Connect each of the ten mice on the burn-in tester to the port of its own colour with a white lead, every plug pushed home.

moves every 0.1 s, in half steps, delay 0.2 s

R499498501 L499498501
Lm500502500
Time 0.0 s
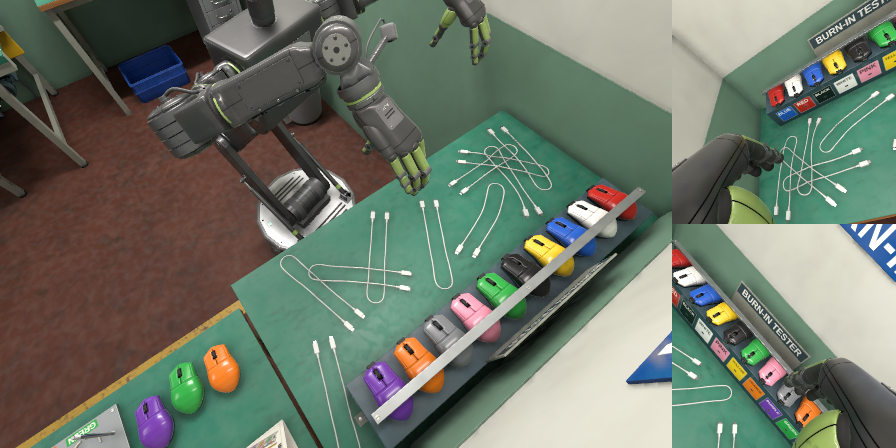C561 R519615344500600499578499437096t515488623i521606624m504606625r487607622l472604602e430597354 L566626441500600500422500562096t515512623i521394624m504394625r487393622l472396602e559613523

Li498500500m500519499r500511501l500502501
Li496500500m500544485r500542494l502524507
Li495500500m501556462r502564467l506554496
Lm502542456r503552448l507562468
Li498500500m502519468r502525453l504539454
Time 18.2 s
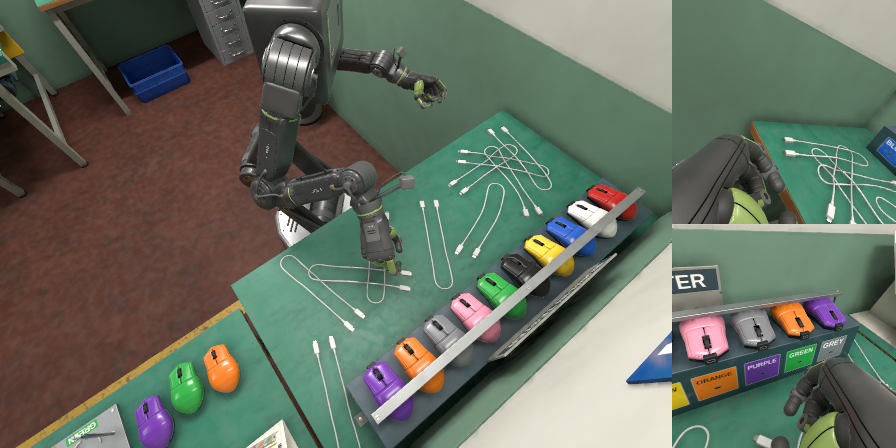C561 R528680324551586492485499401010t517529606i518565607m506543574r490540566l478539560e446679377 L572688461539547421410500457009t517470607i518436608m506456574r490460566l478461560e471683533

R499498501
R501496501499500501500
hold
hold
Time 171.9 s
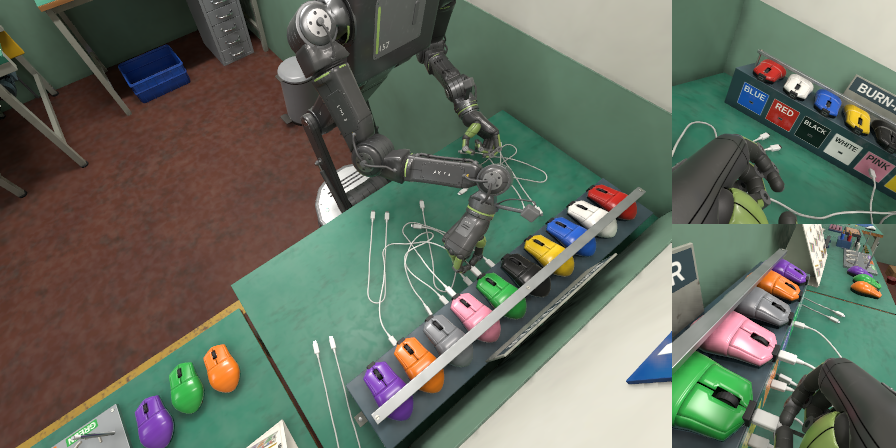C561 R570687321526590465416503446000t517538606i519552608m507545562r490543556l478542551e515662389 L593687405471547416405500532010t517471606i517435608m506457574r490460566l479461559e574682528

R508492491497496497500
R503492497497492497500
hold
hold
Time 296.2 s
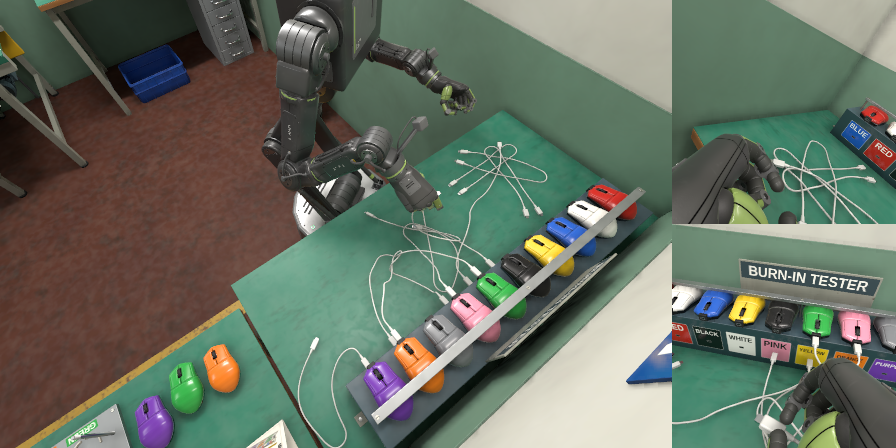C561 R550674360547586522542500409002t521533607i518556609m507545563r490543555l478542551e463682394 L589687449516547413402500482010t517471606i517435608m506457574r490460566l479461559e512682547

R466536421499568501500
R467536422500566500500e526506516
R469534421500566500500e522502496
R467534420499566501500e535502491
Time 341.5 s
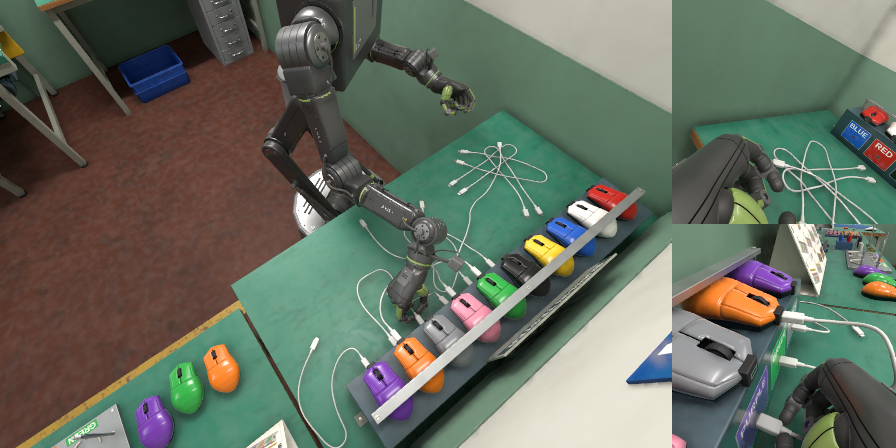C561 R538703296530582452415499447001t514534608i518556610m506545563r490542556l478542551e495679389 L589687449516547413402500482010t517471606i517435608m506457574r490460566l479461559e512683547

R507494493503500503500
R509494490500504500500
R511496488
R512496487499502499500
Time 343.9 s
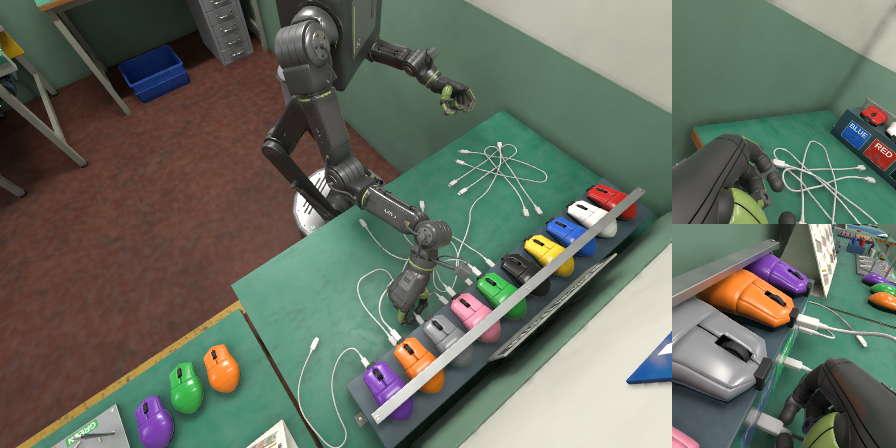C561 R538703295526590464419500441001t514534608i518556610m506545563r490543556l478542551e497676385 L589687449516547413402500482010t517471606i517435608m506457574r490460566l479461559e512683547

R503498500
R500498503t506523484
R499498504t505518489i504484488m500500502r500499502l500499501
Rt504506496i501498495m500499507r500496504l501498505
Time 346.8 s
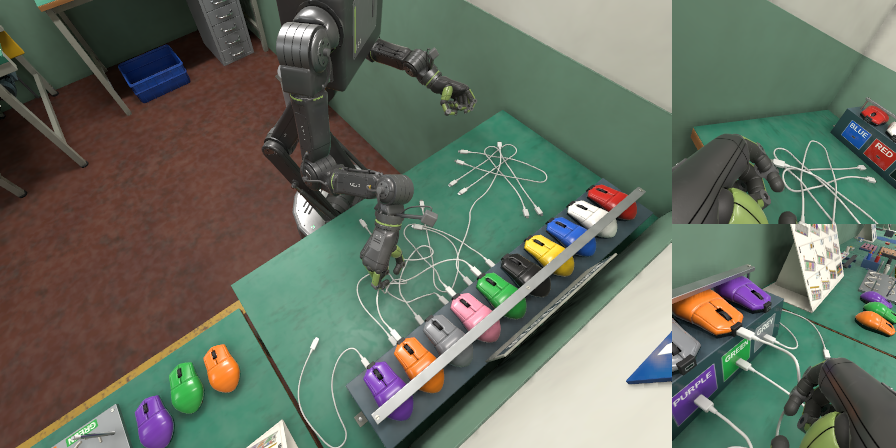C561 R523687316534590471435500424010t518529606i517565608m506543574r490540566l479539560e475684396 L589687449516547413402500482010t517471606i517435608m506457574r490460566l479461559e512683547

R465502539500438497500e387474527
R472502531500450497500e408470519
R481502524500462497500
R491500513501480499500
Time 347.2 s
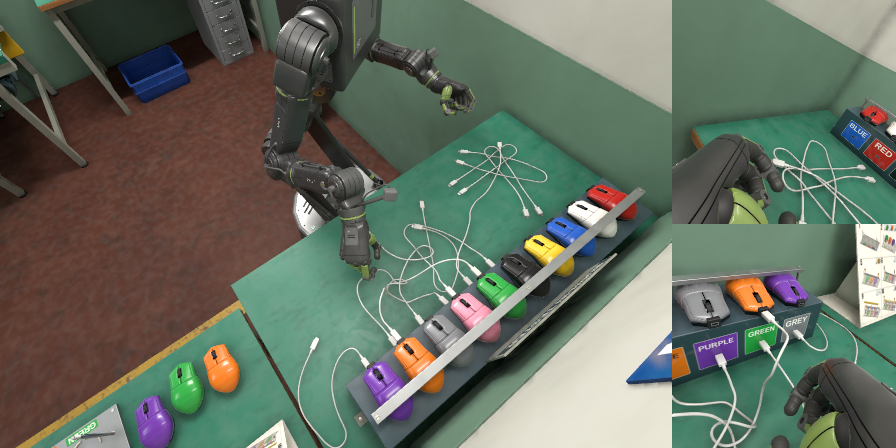C561 R514688325545589490478500402010t518529606i517565608m506543574r490540566l479539560e449681403 L589687449516547413402500482010t517471606i517435608m506457574r490460566l479461559e512683547

hold
R503498500500500500500
hold
hold
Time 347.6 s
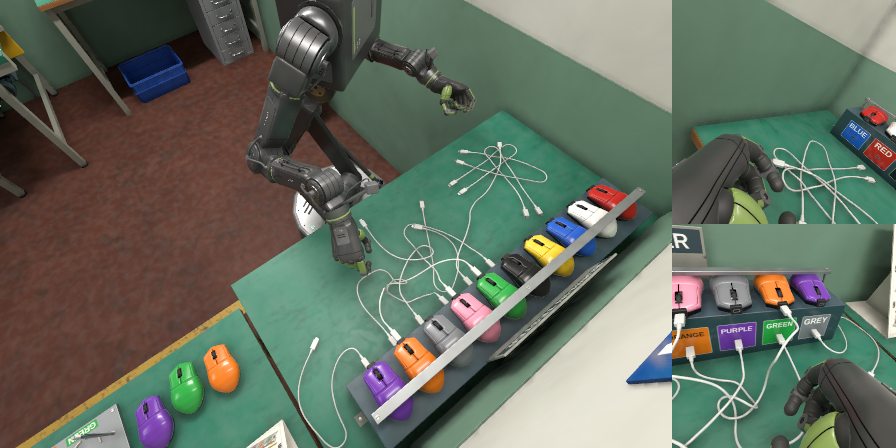C561 R512689329547588498496500400010t518529606i517565608m506543574r490540566l479539560e440677405 L589687449516547413402500482010t517471606i517435608m506457574r490460566l479461559e512683547

hold
R503500503
hold
hold
hold
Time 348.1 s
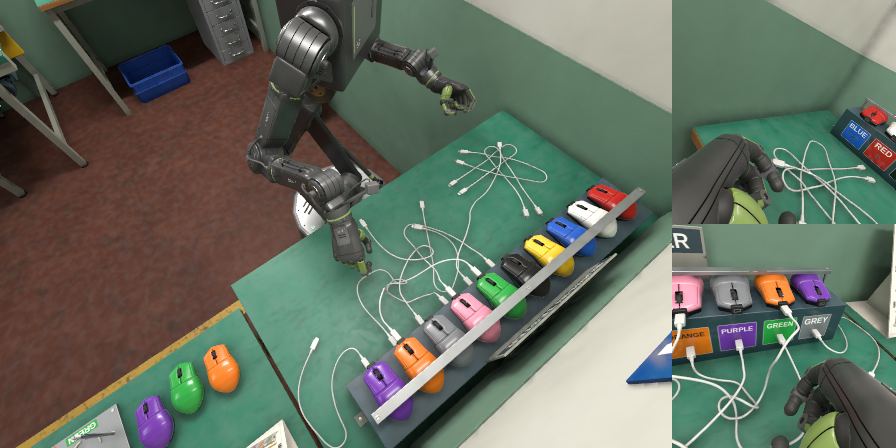C561 R512689329547588498496500400010t518529606i517565608m506543574r490540566l479539560e440677405 L589687449516547413402500482010t517471606i517435608m506457574r490460566l479461559e512683547

B498497504
B491488515
B482475531
B474464544
B469457552
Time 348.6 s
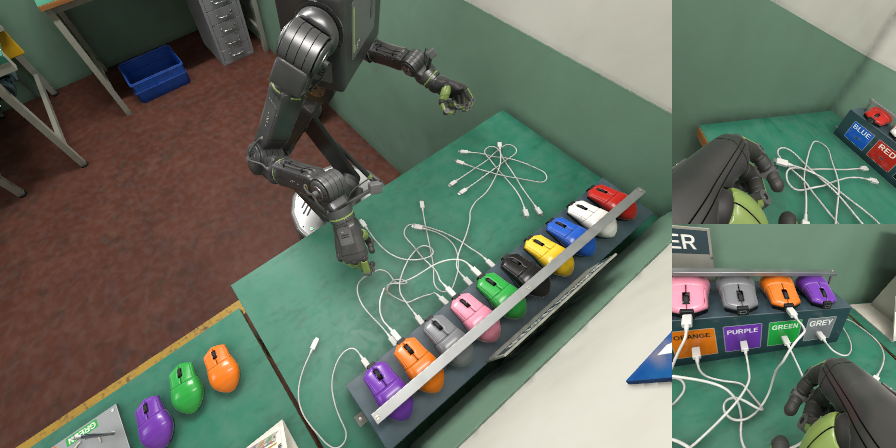C561 R514688328546589499499500400010t518529606i517565608m506543574r490540566l479539560e439677403 L588688451519547413402499479010t517471606i517435608m506457574r490460566l479461559e508683546

B469455554
R503498500 B471457552
B476465543
B483476530
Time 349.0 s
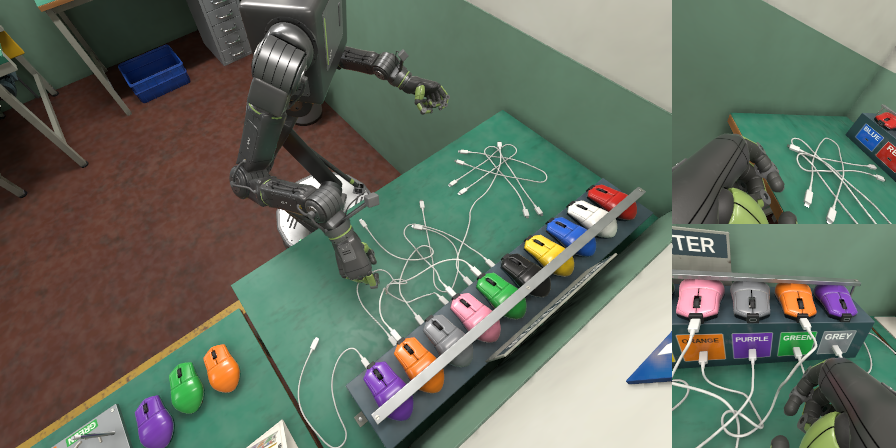C561 R515689321547588507514500401010t518529606i517565608m506543574r490540566l479539560e432677384 L568687453532547418407500464010t517471606i517435608m506457574r490460566l479461559e479683536

B492489514
hold
hold
hold
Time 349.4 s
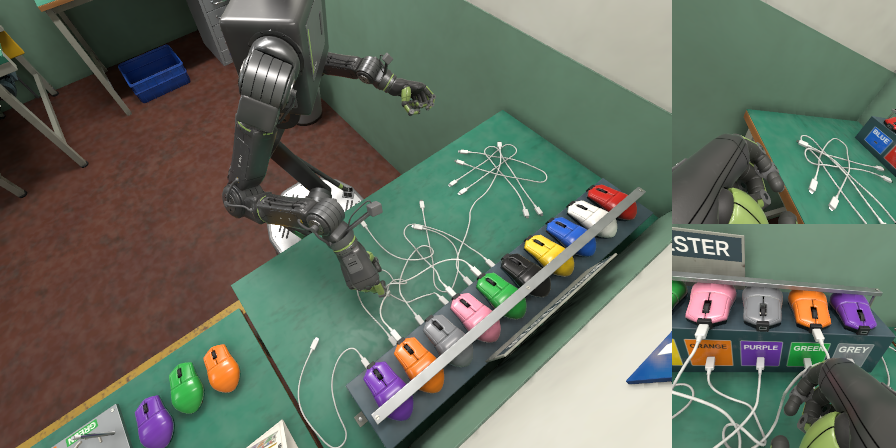C561 R518689317546588510522500402010t518529606i517565608m506543574r490540566l479539560e430677372 L561687454539547421410500456010t517471606i517435608m506457574r490460566l479461559e462683528

hold
hold
hold
hold
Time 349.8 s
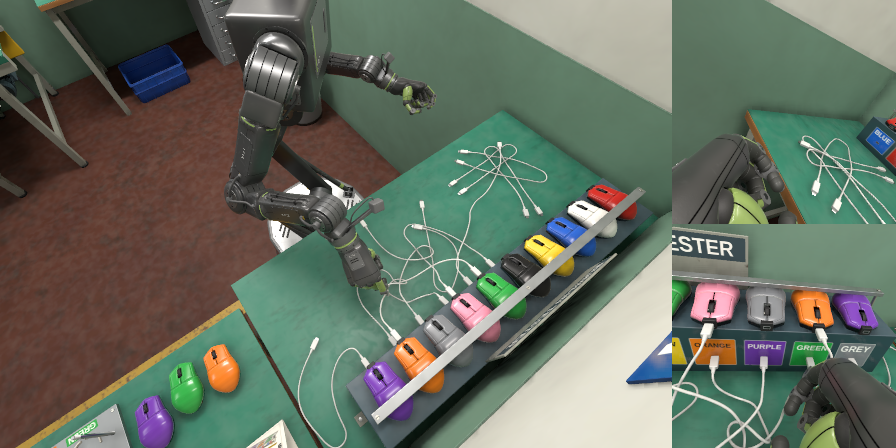C561 R519689318546588510522500402010t518529606i517565608m506543574r490540566l479539560e429677372 L562688455538547420410500457010t517471606i517435608m506457574r490460566l479461559e462683528

hold
R482500490500490500500
R462502474500480500500
R438504458501470499500
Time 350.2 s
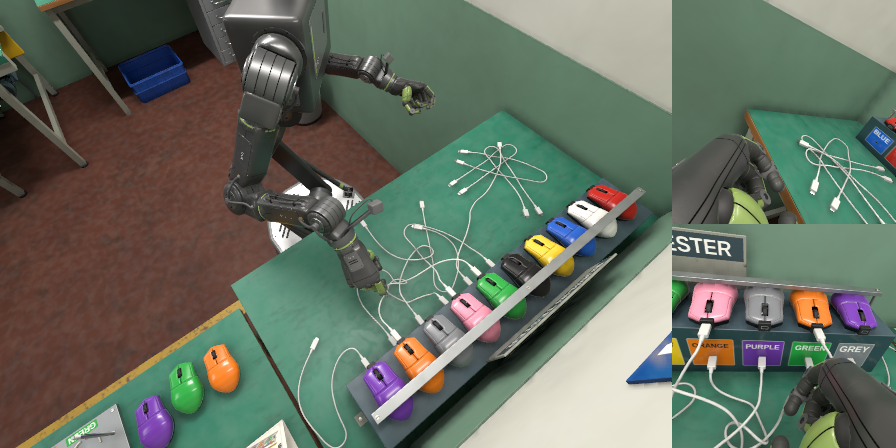C561 R518689318546588511523500403010t518529606i517565608m506543574r490540566l479539560e429677372 L562687454538547420410500457010t517471606i517435608m506457574r490460566l479461559e462683528

R425504449501462499500
R419502444501458499500
R422502441501458499500i500499500
R426504436501458499500e481456459
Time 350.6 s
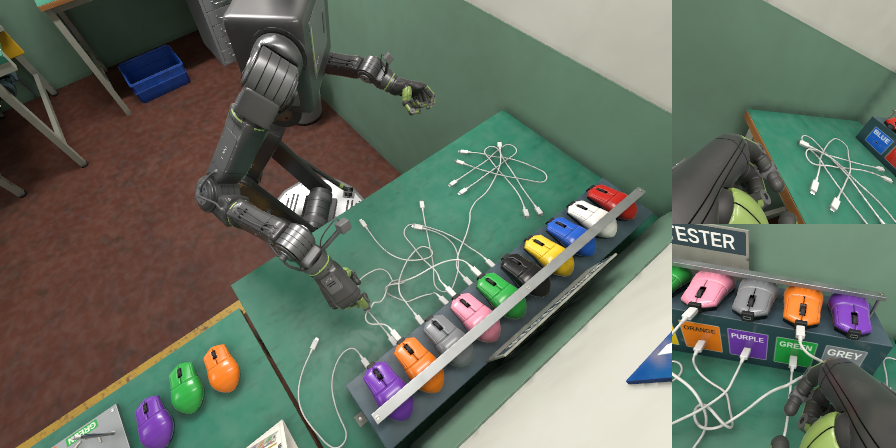C561 R504690308542588522546501411010t518529606i518565608m506543574r490540566l479539560e416667367 L561687454538547420410500457010t517471606i517435608m506457574r490460566l479461559e462683528

R427504432500458497500
R433504431501456496500
R435508428501456499500
R442512432500462500500
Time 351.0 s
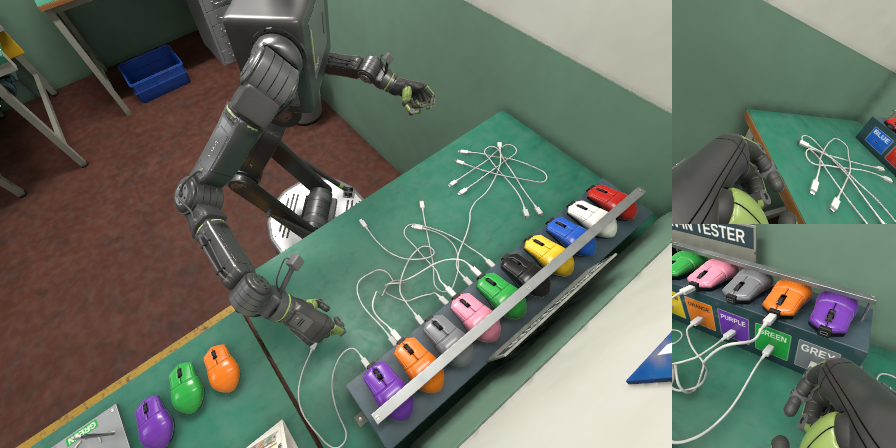C561 R486692294534587535571501430009t518530606i518564608m506543574r490540566l479539560e410656357 L562687454538547420410500457010t517471606i517435608m506457574r490460566l479461559e462683528

R449518440500466500500
R462532458500474500500
R477544474500484500500
R488546489
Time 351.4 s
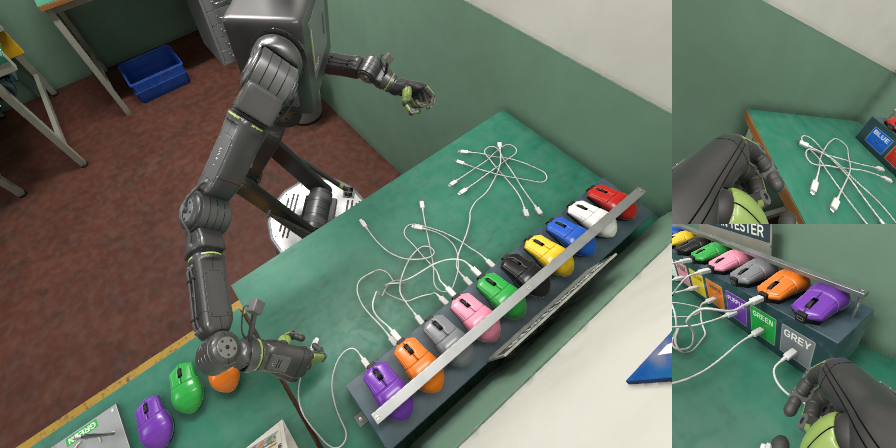C561 R474695280524587544588500453009t518530606i518564608m506543574r490540566l479539560e420649341 L562687454538547420410500457010t517471606i517435608m506457574r490460566l479461559e462683528

R496536499
R499522501499500501500
hold
hold
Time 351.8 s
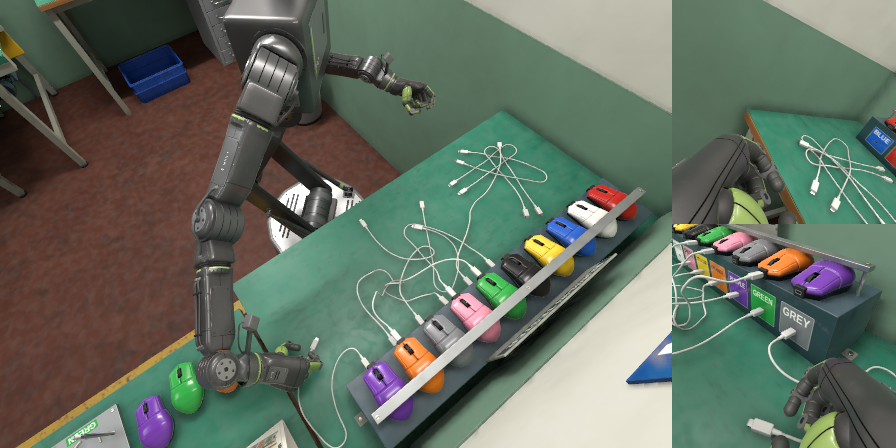C561 R471704277522586545590500457009t518530606i518564608m506543574r490540566l479539560e429648336 L562687454538547420410500457010t517471606i517435608m506457574r490460566l479461559e462683528

hold
hold
Re514512502
Re524522506
Re529524504 L501500501
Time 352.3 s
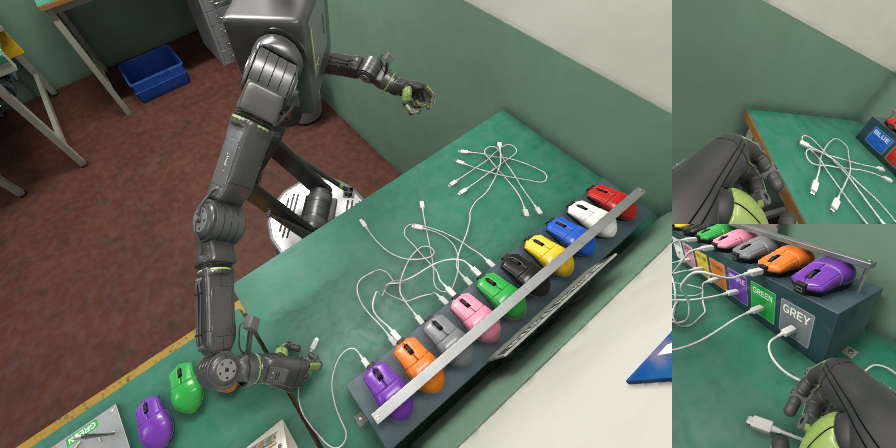C561 R471705277521587545590500457009t518530606i518564608m506543574r490540566l479539560e429648335 L562687454538547420410500457010t517471606i517435608m506457574r490460566l479461559e462683528

R503498503e530522503
Re531520501
Re533516500
Re534514498
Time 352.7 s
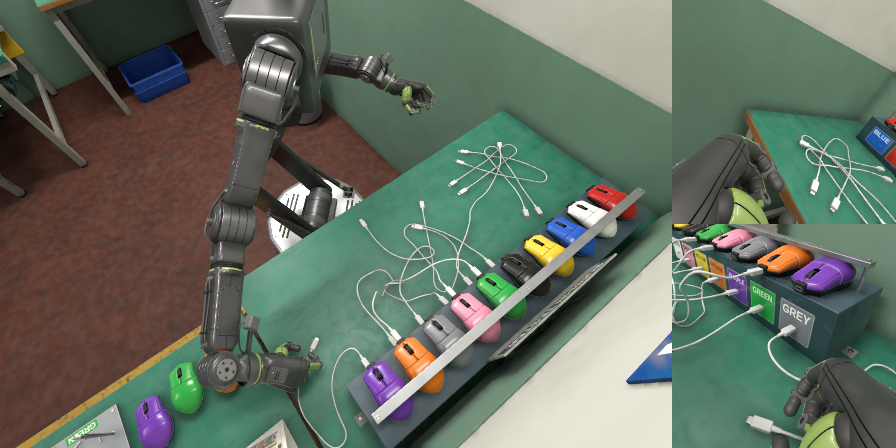C561 R471705277522587545590500457009t518530606i518564608m506543574r490540566l479539560e435654337 L562687454538547420410500457010t517471606i517435608m506457574r490460566l479461559e462682528

R503498503e530510497
Re517504496
hold
hold
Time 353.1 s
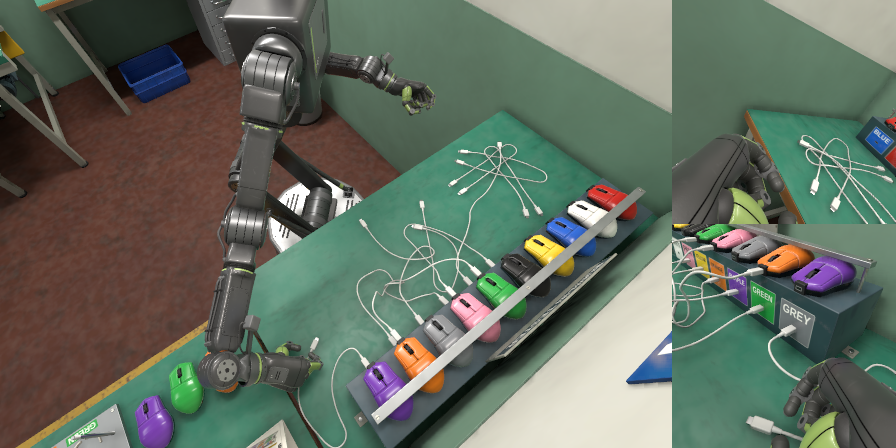C561 R471705277522586545590500457009t518530606i518564608m506543574r490540566l479539560e441657337 L562687454538547420410500457010t517471606i517435608m506457574r490460566l479461559e462683528

R509508508500498500500t500498500i500502500
R516520515500496500500
R518526516
R516526515499498501500
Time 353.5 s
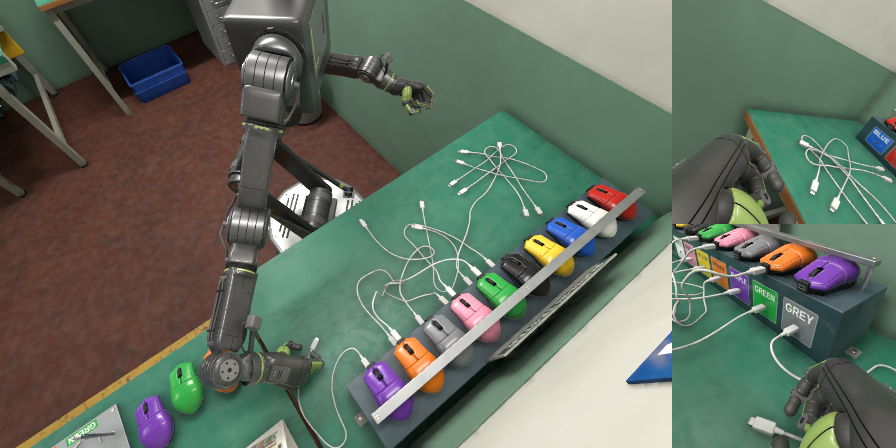C561 R472706278521587545590500457010t518529606i518565608m506543574r490540566l479539560e442658337 L561687454538547420410500457010t517471606i517435608m506457574r490460566l479461559e462683528

R510524509
R503518505
R500510503
hold
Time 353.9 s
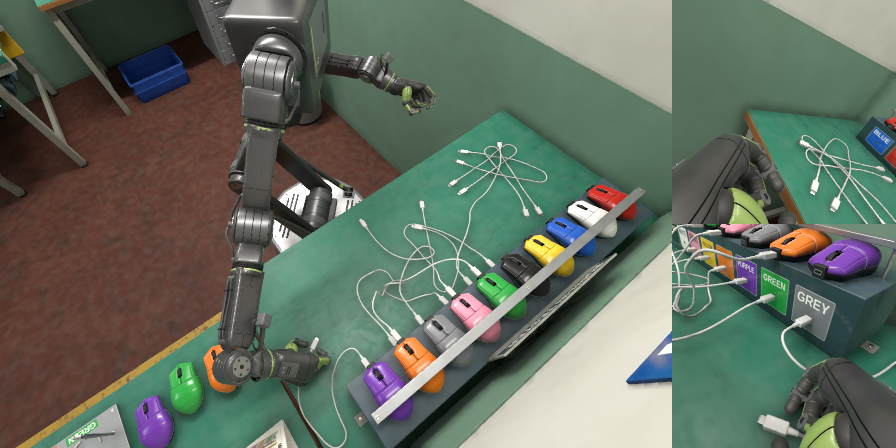C561 R475713280520587545591501459012t518528606i518566608m506544574r490540566l479539560e444660339 L562687454538547420410500457010t517471606i517435608m506457574r490460566l479461559e462683528

R500502503500500500500
Rt500505501i500496501
hold
Rt499505500i500495500
R500504503i500495500
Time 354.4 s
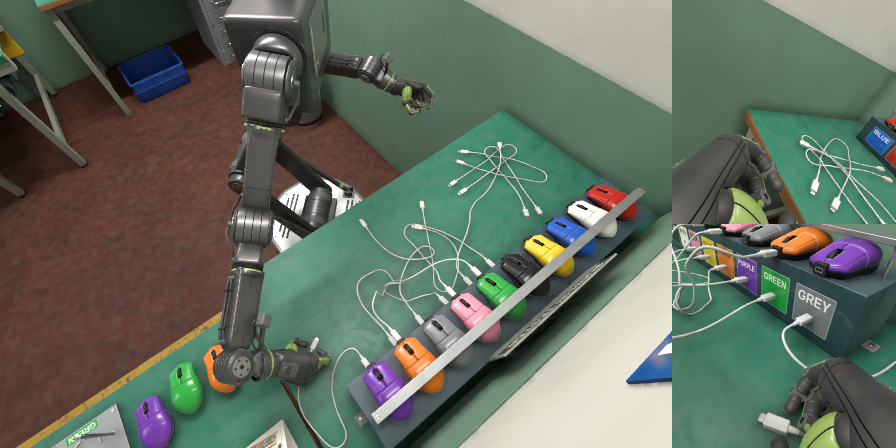C561 R475713280520587545591500459011t518528606i518566607m506544574r490540566l479539560e444660339 L562687454538547420410500457010t517471606i517435608m506457574r490460566l479461559e462683528

Ri500495500
Rt499501500i500495500
Rt499502500i500495500
Rt499499500i500499500
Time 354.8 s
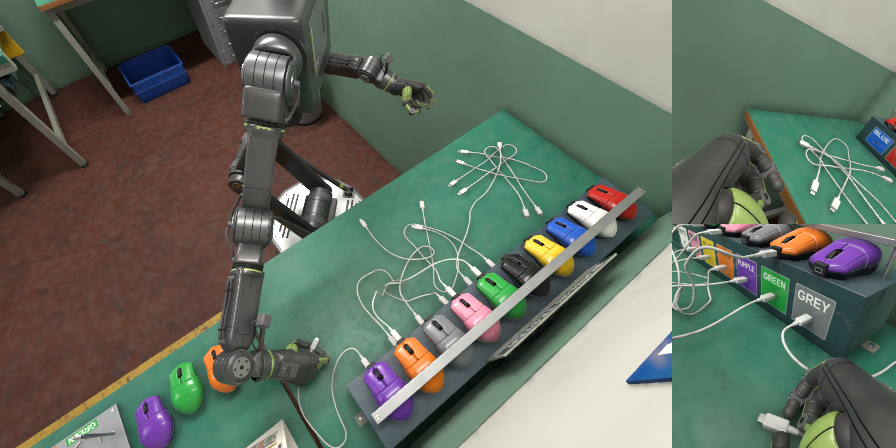C561 R475713280520587545591500459004t518533606i518560607m506544574r490540566l479539560e444660338 L562687454538547420410500457010t517471606i517435608m506457574r490460566l479461559e462683528

Rt500504498i501496498m500500499r500500499l500500499
Rt501509495i502492495m500500497r500500497l500500497
Rt501513493i502488493l501500497
Rt501512494m500500497r500500497
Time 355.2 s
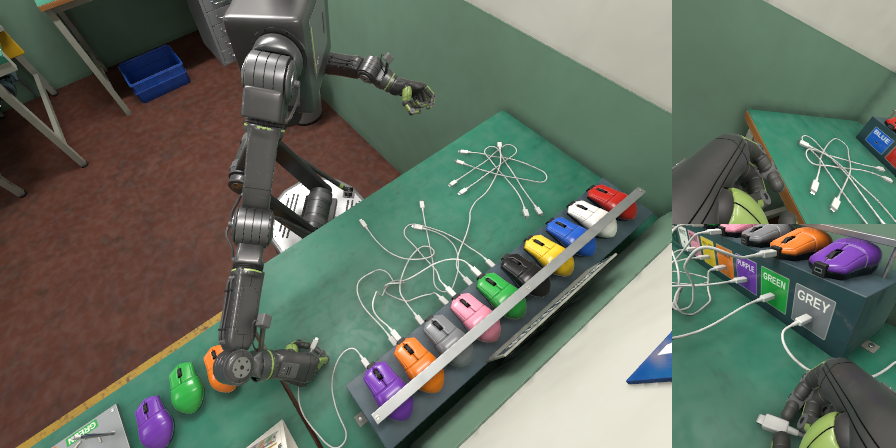C561 R475713280520587545591500459003t518533606i518558607m506544574r490540566l479539559e444660338 L562687454538547420410500457010t517471606i517435608m506457574r490460566l479461559e462683528

Rt501513494i503487494m500500497r500500497l501501498
Rm500500497l500500498
Rm500500497r500500497l500500498
R500500503m500500497r500500497l500500498
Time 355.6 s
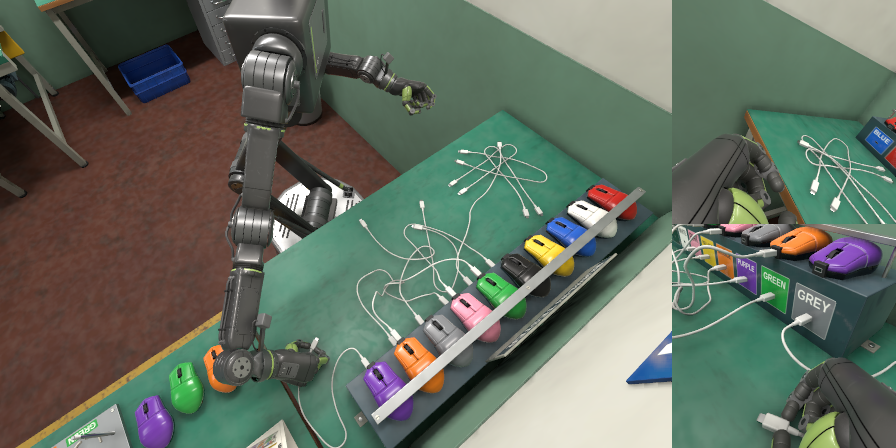C561 R475713280520587545591500459002t519534606i518558607m506544570r490540562l479540556e444660338 L562687454538547420410500457010t517471606i517435608m506457574r490460566l479461559e462683528

R500490503
R503474505501502501500m500500497r500501497l500501498
R512456514500514500500t500509495i502491495m500500497l500501498
R518446524500526500500t500506497i501495497
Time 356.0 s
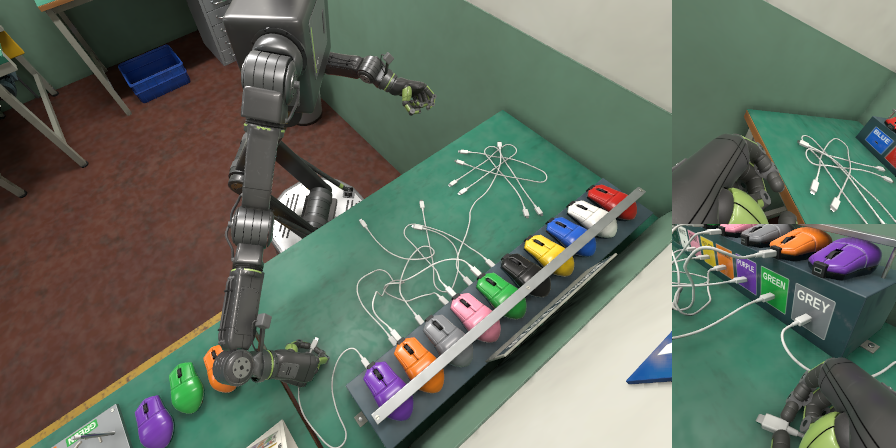C561 R475712280520587545591500459002t519534606i518558608m506544566r490540559l479540554e444660339 L562687454538547420410500457010t517471606i517435608m506457574r490460566l479461559e462683528

R526452537500540500500t500507496i501493496m500501498r500501499l500501499
R534464543501550499500t500508496i501492495l500501499
R539470549501558499500t501510495i502490494r499501499e532566596
R545470551501562499500t501511494i502489493r499501499e548560602
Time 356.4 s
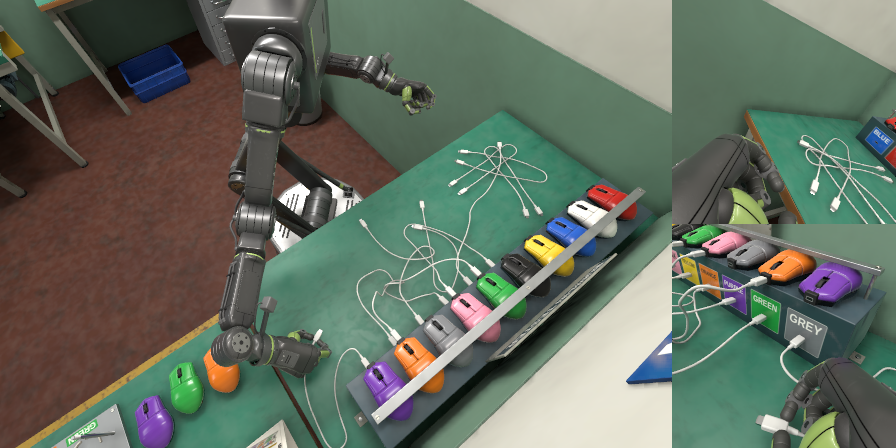C561 R479703284528587540582500443002t518534606i519558608m506544563r490541557l478541552e443671350 L562687454538547420410500457010t517471606i517435608m506457574r490460566l479461559e462683528

R548468554501566499500t501513493i502488492r499502499e557550605
R550466555501566499500i503487492e565538604
R552468550500566500500r500501500e578526599
R558470544500568500500e590514594
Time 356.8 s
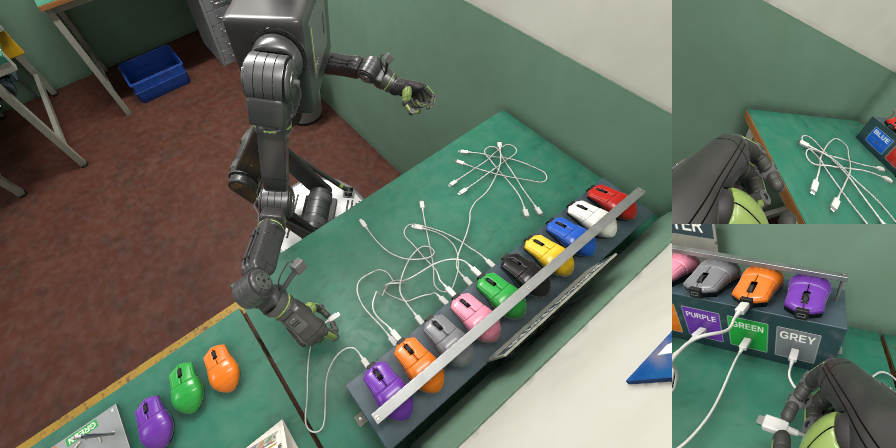C561 R488697295544586524547500412002t518534606i518558608m506545563r490542556l478542551e452684373 L562687454538547420410500457010t517471606i517435608m506457574r490460566l479461559e462683528

R561474536500568500500e575502584
R568478529500566500500e558496570
R571482523500566500500e553492555
R572482519499568499500e559488539
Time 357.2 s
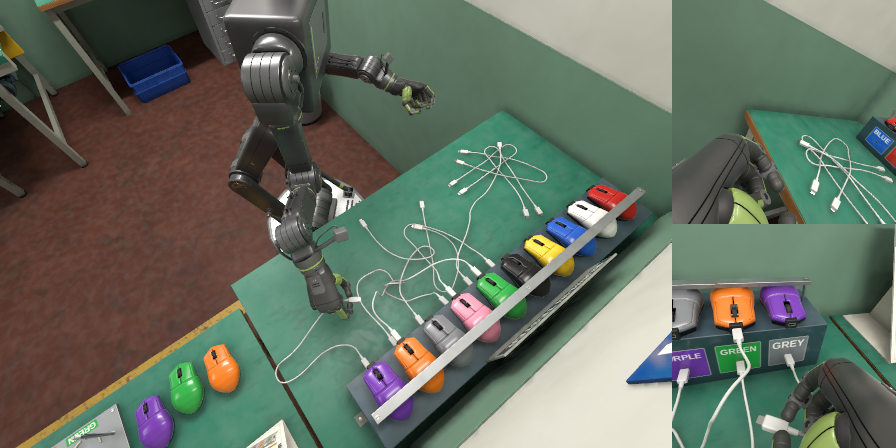C561 R501690303551586499497500400002t518534606i518558608m506545563r490543556l478542551e469687394 L562687454538547420410500457010t517471606i517435608m506457574r490460566l479461559e462683528

R573482517499568499500e564484522
R573484517500568500500e562482499
R571486507499564501500e558480474
R570492490497554500500e553480450
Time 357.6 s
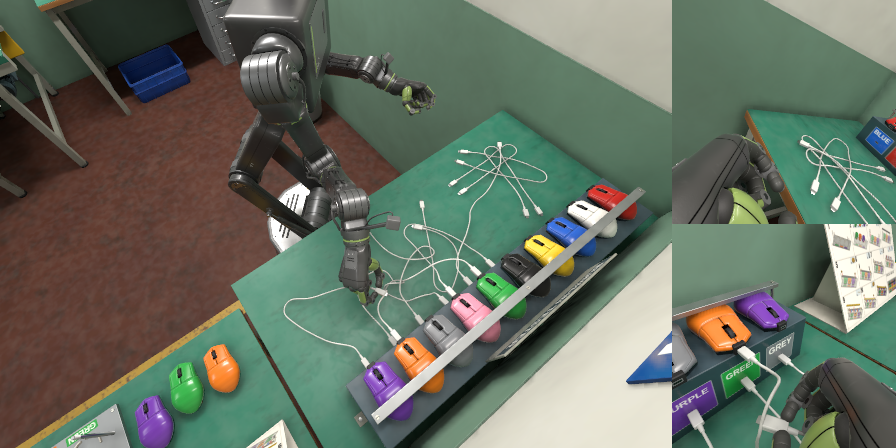C561 R517686307546585474449500414002t518534606i518558608m506545563r490543556l478542551e482685403 L562687454538547420410500457010t517471606i517435608m506457574r490460566l479461559e462683528

R558502477497536500500e536484441
R537508471500518500500e513494444
R517508478e496500459
R504502490t501512494i502489493
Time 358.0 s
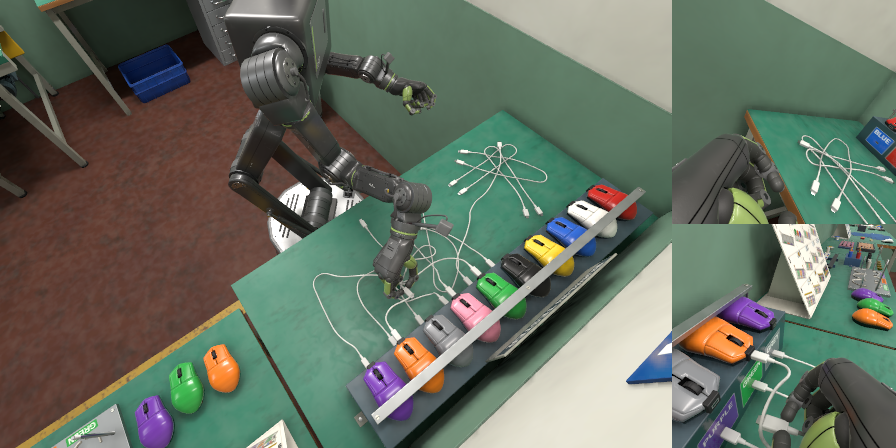C561 R530685306533585458422500438002t518534606i518558608m506545563r490543556l478542551e493681395 L562687454538547420410500457010t517471606i517435608m506457574r490460566l479461559e462683528

Rt501507496i502492495
Rt500505497i501494496
hold
Rt500505498
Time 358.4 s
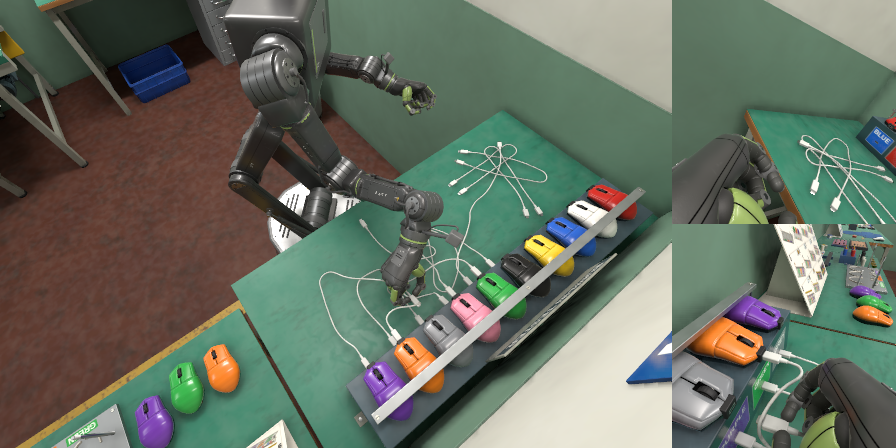C561 R534686302531585457419500442002t518534606i518558608m506545563r490543556l478542551e493680389 L562687454538547420410500457010t517471606i517435608m506457574r490460566l479461559e462683528

hold
hold
R497498500
hold
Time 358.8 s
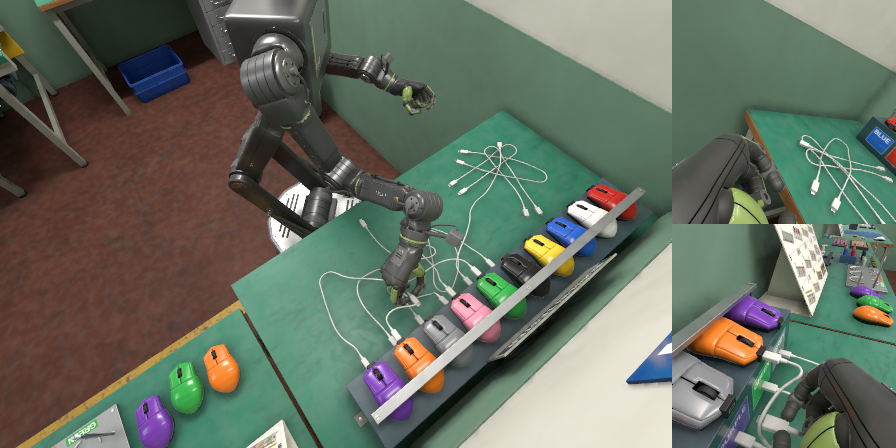C561 R534686302531585457419500441002t518534606i518558608m506545563r490543556l478542551e493680389 L562687454538547420410500457010t517471606i517435608m506457574r490460566l479461559e462683528

R499498501
hold
R500498500
R507498490496500502500e495500482
R516496479493502505500e494498462
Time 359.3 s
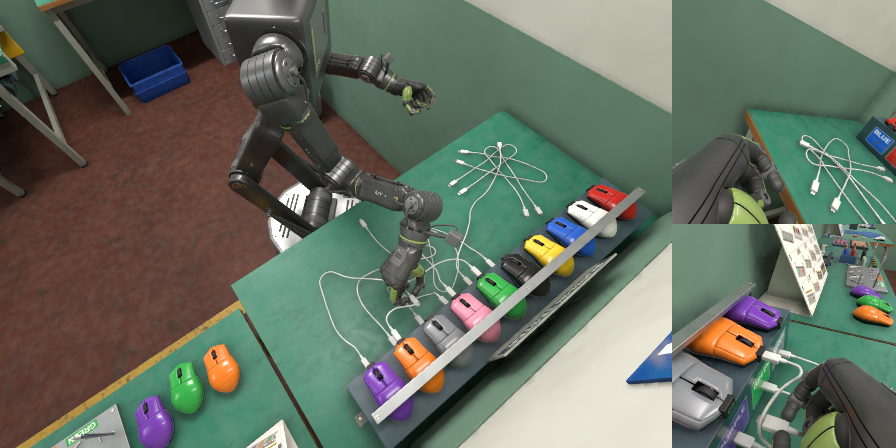C561 R534686302531585457419500441002t518534606i518558608m506545563r490543556l478542551e493680389 L562687454538547420410500457010t517471606i517435608m506457574r490460566l479461559e462683528

R516498476495502506500e501494463
R513498479t500507497i501493497
R511498488
R505496494
